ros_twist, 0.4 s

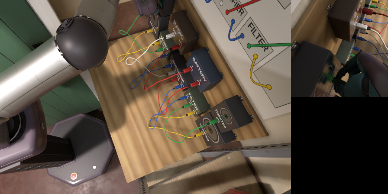R 691 294 288, 52 48 -71, 11 -86 -50, 0, tips 13 40 123, 15 61 125, 7 45 63, -10 43 56, -22 42 51. Base. Camera 404 -233 892, 15 27 -95, 92 -38 4

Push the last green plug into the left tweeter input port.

twist: {linear: {x: -0.015, y: -0.007, z: -0.009}, angular: {x: 0.00, y: 0.00, z: 0.00}}
gripper: {position: 0.000}
thumb: {thumb_x: -0.015, thumb_y: -0.068, thumb_z: 0.039}
index: {index_x: -0.016, index_y: 0.076, index_z: 0.041}
middle: {middle_x: 0.000, middle_y: 0.000, middle_z: 0.000}
ring: {ring_x: 0.000, ring_y: 0.000, ring_z: 0.000}
little: {little_x: 0.000, little_y: 0.000, little_z: 0.000}
cmd_vel: {linear: {x: 0.001, y: 0.000}, angular: {z: 0.000}}
